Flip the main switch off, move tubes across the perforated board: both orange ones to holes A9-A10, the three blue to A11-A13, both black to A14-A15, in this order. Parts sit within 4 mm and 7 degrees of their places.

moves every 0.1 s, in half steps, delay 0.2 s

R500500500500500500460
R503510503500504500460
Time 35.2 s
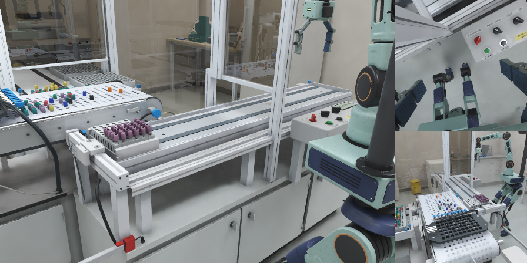C522 R608545563500600499588501547138e619462477

R510524507500510500460
R521546513500518500460
R530568519500528500460
R535582523500534500467
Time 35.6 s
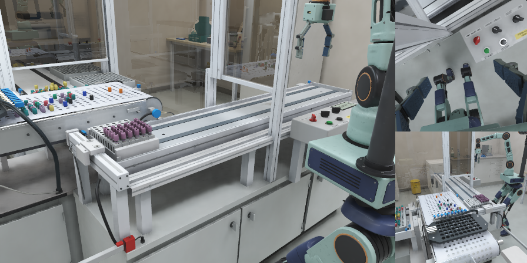C522 R610549564500600499591501542115e619462478

R536588525502536501500
R536590525502538499500
R536588525502536499500
R535584523502534501500
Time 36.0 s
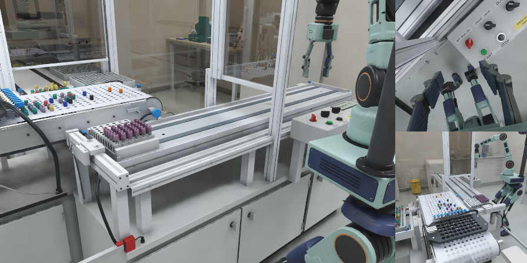C522 R618569570500600499599500515075e620466488

R532572520502530501500
R523552515502522499500
R514534510501514498500
R507518504500508500500
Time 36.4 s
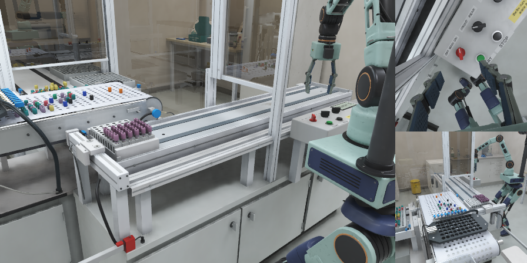C522 R624583574499600500600500494075e621470496

hold
hold
hold
R499502502500500500460
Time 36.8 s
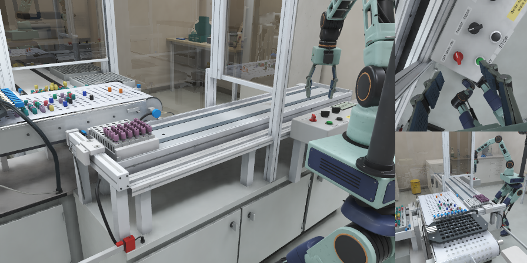C522 R625587575500600500599500489075e622471499

R499516504500500500460
R496534505500500500460
R494550507500500500463
R494556507
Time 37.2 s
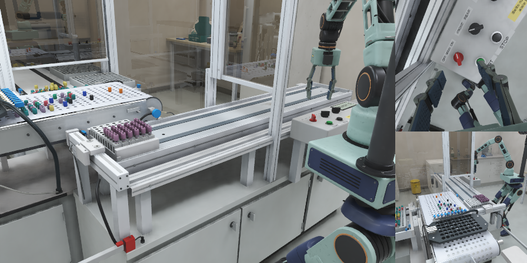C522 R625590575500600500599500489055e621473501

R496552507
R496544505
R498540501
R500540500
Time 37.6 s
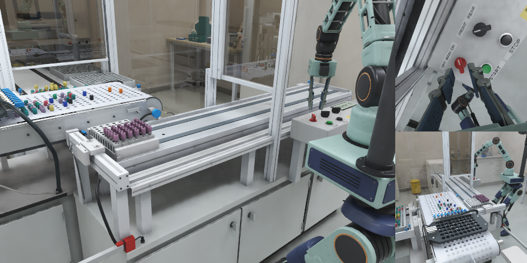C522 R624600576500600499599500489030e621476506

R500536500
R500526500
R500514500
hold
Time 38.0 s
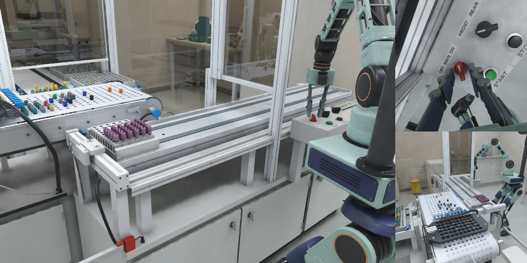C522 R624609576500600500599500489030e621479510

hold
R500500500500500500477
hold
hold
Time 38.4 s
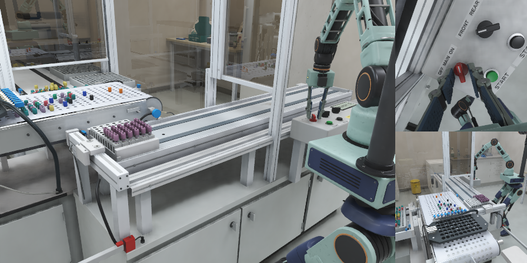C522 R624610576500600500599500489030e621480511

hold
hold
hold
R500500500500498500497
R500500500500486500500
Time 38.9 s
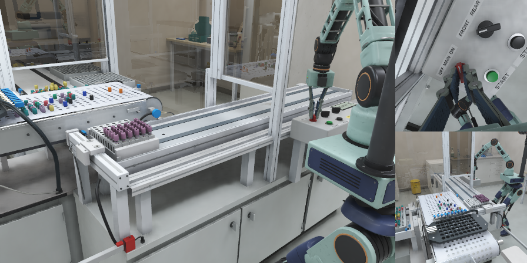C522 R624610576500600500599500489010e621480511

R502500501501470498500
R502500501501442498500
R502500501500418500500
R502500501500404500500
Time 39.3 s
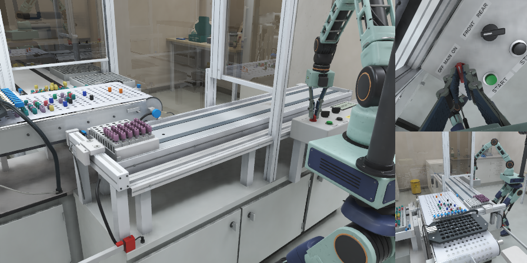C522 R624610576500600500599500513010e623480511

R502500501500400500500
R502500501500396500500
R502500501500396500500
R504500501501410498500
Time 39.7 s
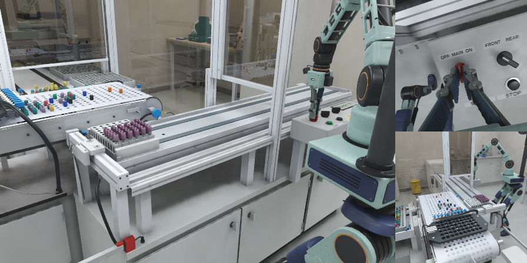C522 R624610576500600500564500577010e630480511

R504500501501428498500
R504500501500454500500
R504500501500474500500
R504500501501488498500
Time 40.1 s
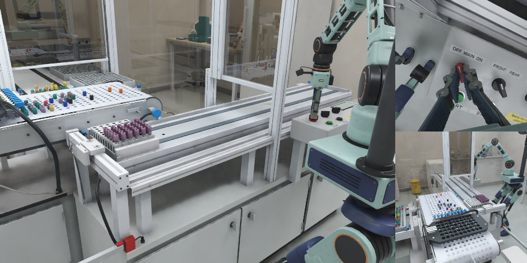C522 R624610576499600500515500599010e635481511

hold
hold
R504500501500500500516
hold
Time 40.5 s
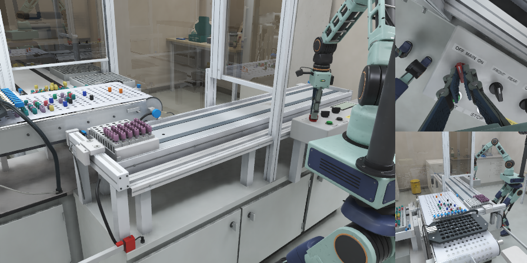C522 R624610576500600500510500600010e635481511

hold
hold
R498498499
R500482500
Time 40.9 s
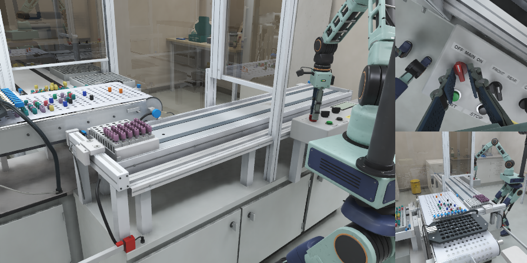C522 R624610576499600500510500600026e635481511

R500464500
R497442497
R490430491498504499500
R469430478498510499500
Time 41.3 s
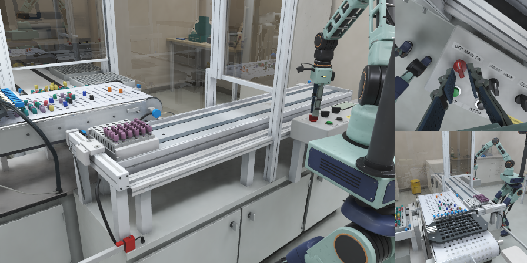C522 R624602576500600500510500600026e635478507

R445442461500516500500
R426458447500522500500
R416464439500524500500
R415470437498526499500
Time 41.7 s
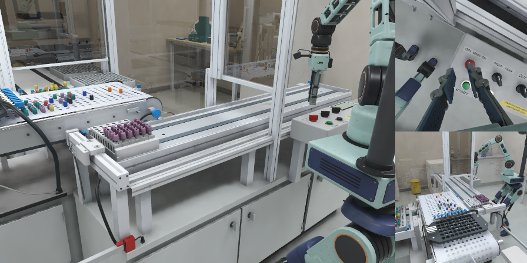C522 R614590569500600501521499598026e628470496

R415470437498526501500
R415470437499526502500
R413468436499524502500
R415470437498524501500
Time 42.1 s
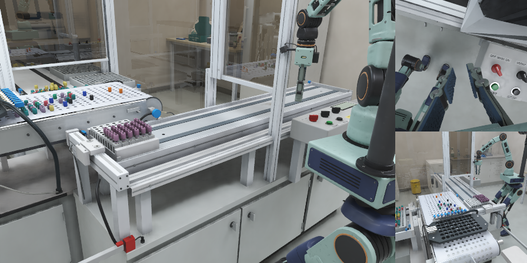C522 R595583555500600501539499592026e620464485

R418470440498524501500
R426474447499522502500
R442478457499518502500
R461486471498512501500
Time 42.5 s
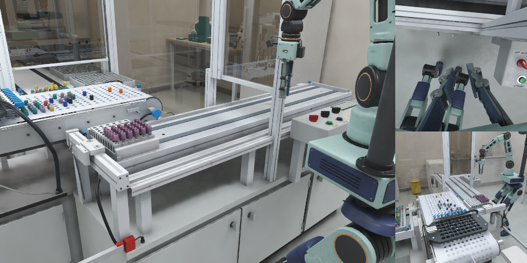C522 R578576542500600501555499584026e615462475

R472490481498508501500
R486496490
hold
R502502501500500500500
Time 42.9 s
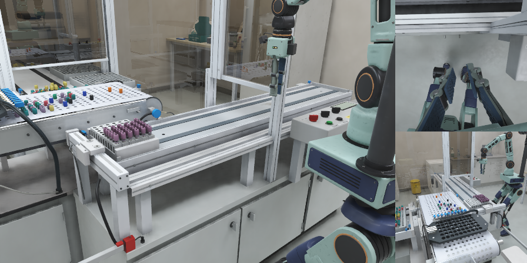C522 R571574537500600500560500580026e614461473

hold
hold
hold
B501502501
B504506503
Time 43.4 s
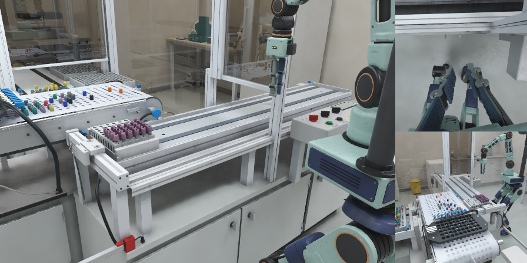C522 R571574537500600500560500580026e614461473

B506511505
B509516506
B511520508
B513524510
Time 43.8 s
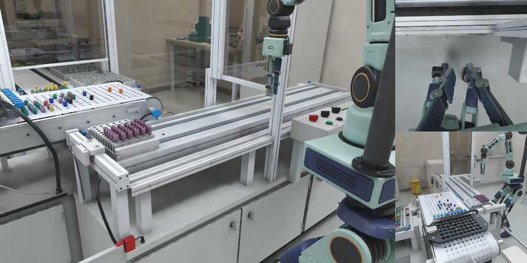C522 R567574537500600500560500580026e611461473

B515528511
B517531512
B519533513
B519534514
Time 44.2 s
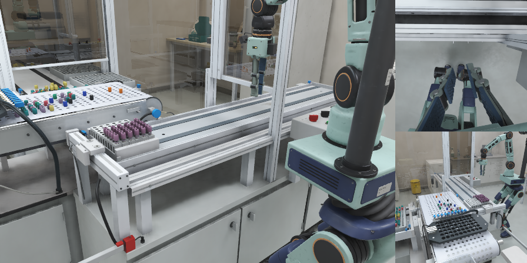C522 R549574535500600500557500582026e595461472

B520537515
B520538516
B521538516
B521537515
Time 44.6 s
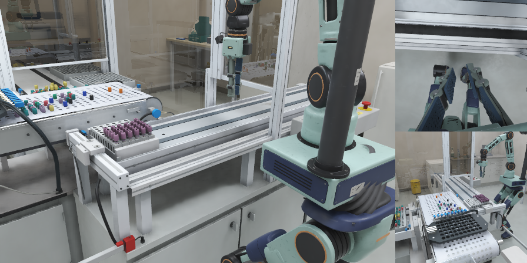C522 R531574532500600500554500584026e581461472

B521537515
B520536515
B519535514
B517532513
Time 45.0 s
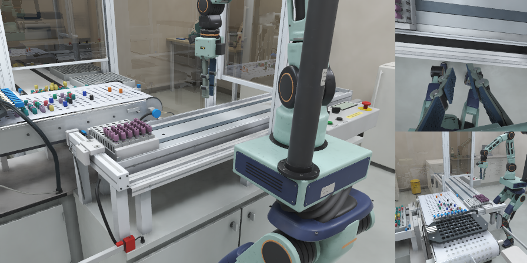C522 R505574528500600500549500587026e556461469

B515529512
B514526511
B513522509
B510518507
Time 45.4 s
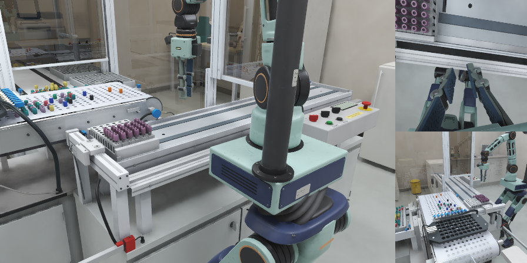C522 R489574523500600500546500589026e544461467

B508514505
B505510504
B503505502
hold
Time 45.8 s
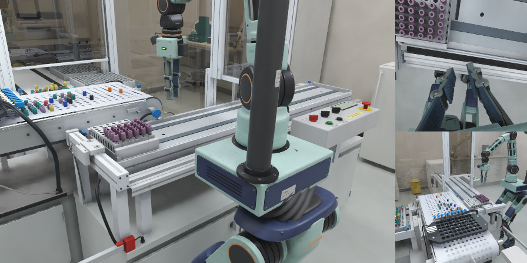C522 R479574521500600500544500590026e533461466

hold
hold
hold
R492500514501500502500
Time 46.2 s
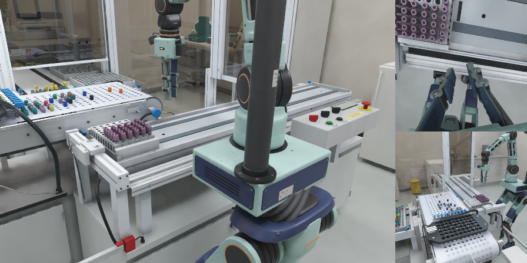C522 R478574521500600500544500590026e533461466

R479500534504500507500
R464500556506500514500
R452498575509500519500
R444498588511500520500
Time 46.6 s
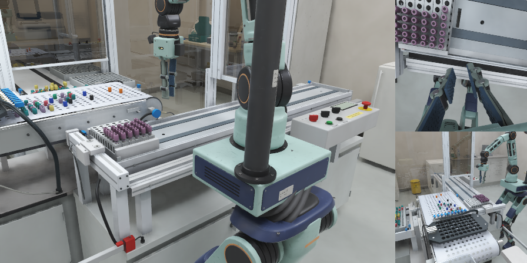C522 R474574527495600502544500590026e532462469

R441498591512500522500
R440498595512500522500
R442498595512500522500
R441498593513500525500
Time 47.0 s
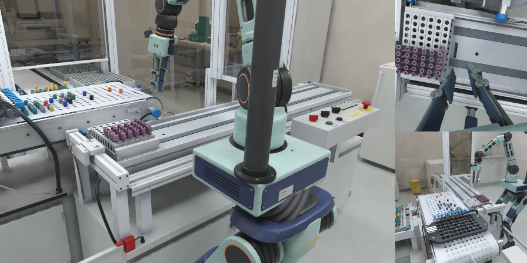C522 R462574547479597510544500590026e529466481

R441498593513500525500
R440498595514500523500
R440498595514500523500
R441496593511500524500
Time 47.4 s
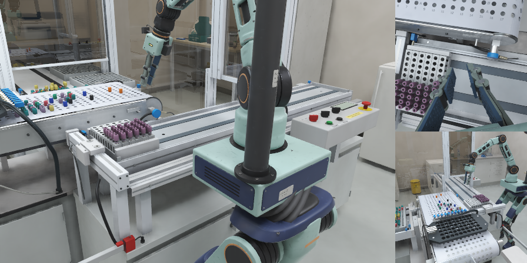C522 R451574565465592517544500590026e528471491

R440496595511500524500
R438500594513500525500
R437502592513500525500
R439506592512500522500
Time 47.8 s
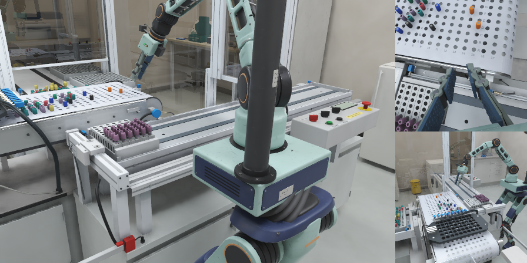C522 R438574585451584524544500590026e526481504

R441514591511500520500
R444524581510500516500
R450530570509500513500
R456534556
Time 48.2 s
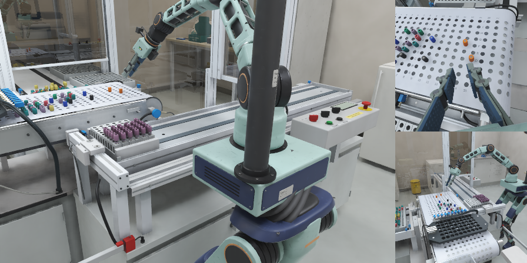C522 R424577606439573530544500590026e521500520

R463536547505502506500
R472528531
R482520520501500502500
R491510508
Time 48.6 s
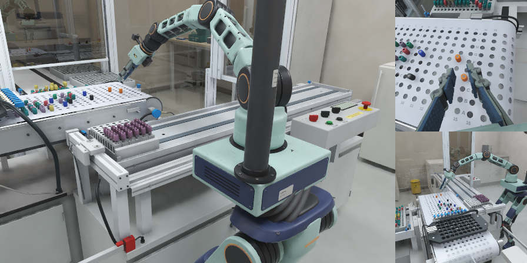C522 R417584616436570531544500590026e514515526

hold
R498498499
hold
R500502500
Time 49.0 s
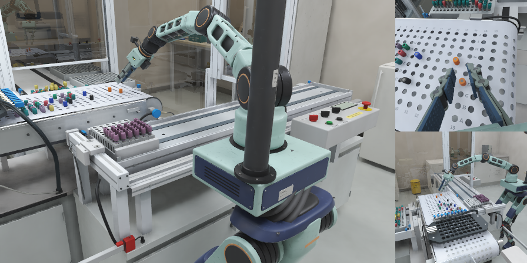C522 R416585618436570531544500590026e513518527

R497512495
R496524493
R496536493
R497538495
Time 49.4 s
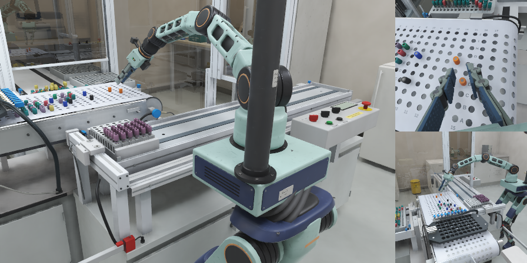C522 R415587617436570531544500590026e513518527

R499534496
R500524500
R500512500
hold
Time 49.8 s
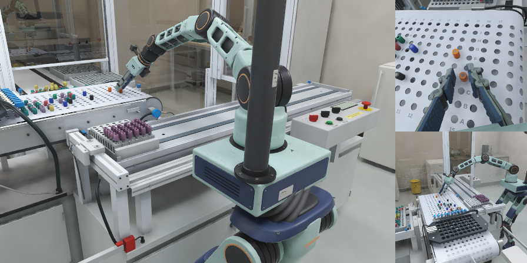C522 R415595616436570531544500590026e513521528

R500500500
hold
R500500500500500500484
R500500500
hold
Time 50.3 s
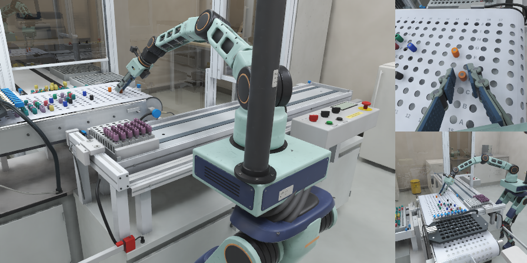C522 R415595616436570532544500590026e513521528

hold
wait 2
R500492500
R500476500
R500454500
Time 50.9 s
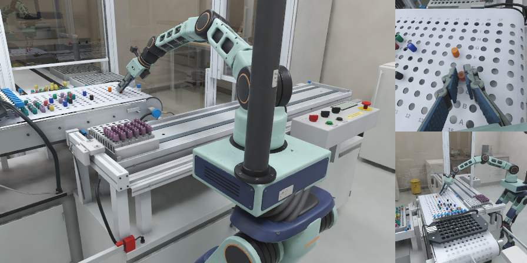C522 R415595616436570532544500590015e513521528

R500432500
R501420498
R499414496500498500500
R488428478500496500500
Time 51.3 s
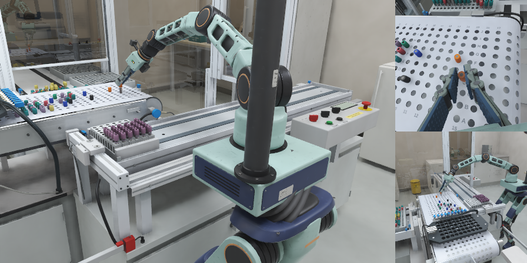C522 R415587616436570532544500590015e513517527

R473448450500492500500
R462472426500486500500
R455488413500484500500
R451498406500482500500
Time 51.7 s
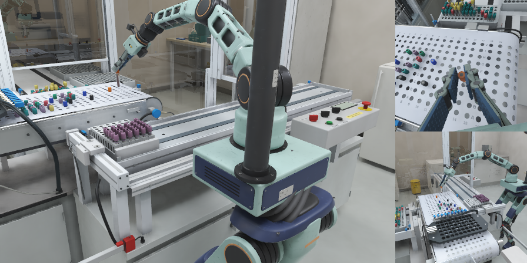C522 R411570609434569529540500592015e514506521

R451500406500482500500
R452500408498484499500
R452502408498484499500
R458510423500486500500
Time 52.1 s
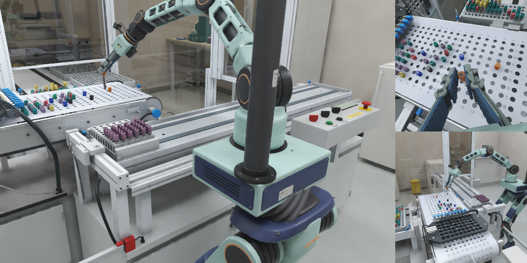C522 R402570591431569522530499595015e513500518

R471526443500488500500
R483534468
R492532485
R497520495
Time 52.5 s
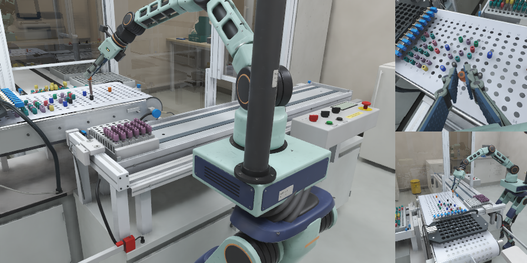C522 R393573574430570514519499598015e511498515

hold
R502502501
hold
hold
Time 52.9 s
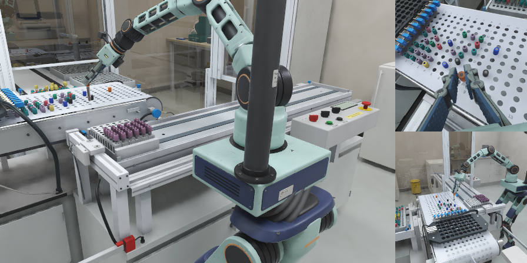C522 R392577573429569514519500598015e511499516

R500506500498500501500
R500514500
R502526501
R502534501
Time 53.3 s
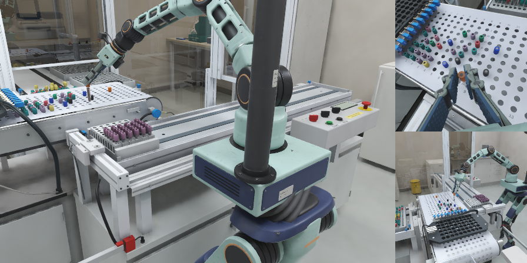C522 R392578573429569513519501598015e511500517

R500546500
R499554502
R500554500
R502546501
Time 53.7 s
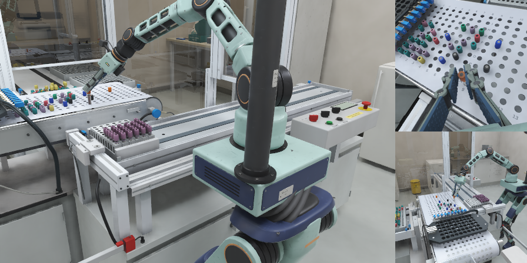C522 R392587573429569513519501598015e511505519

R500530500
R500518500
hold
hold
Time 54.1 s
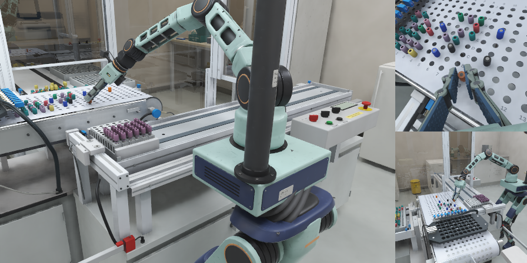C522 R393595573429569513519501598015e510508521

R500500500
hold
R500500500500500500511
hold
hold
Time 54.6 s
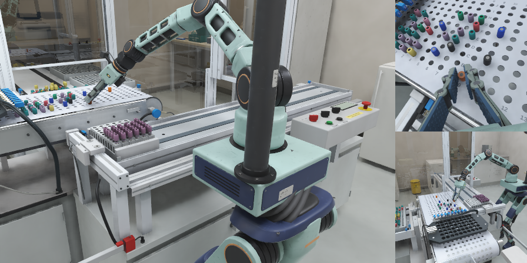C522 R393595573429569513519501598015e510508522

hold
R500498500
R500484500
R501468502
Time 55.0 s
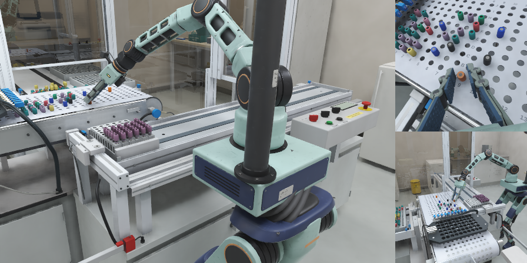C522 R393595573429569513519501598026e510508522

R504454516501504502500
R506448537501510502500
R511468566501516502500
R515494590503522505500
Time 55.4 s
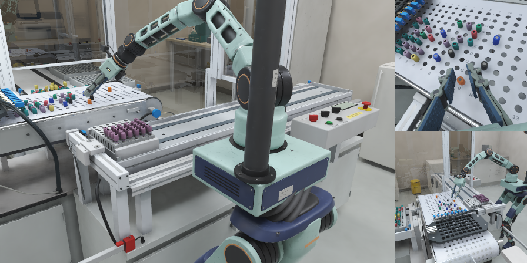C522 R393586577429568516523500597026e511504520

R518508606502528507500
R520508606504530507500
R520506602505528506500
R517506597505526506500
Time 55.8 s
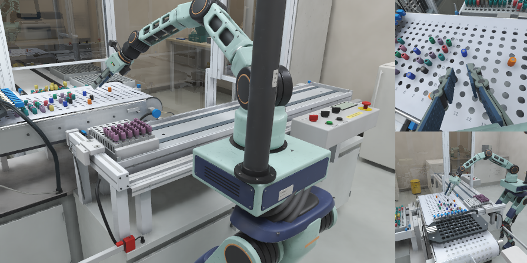C522 R397586595430566528538501593026e509508521

R514506586503524505500
R513504569503520505500
R510502549503514503500
R505502531504508501500
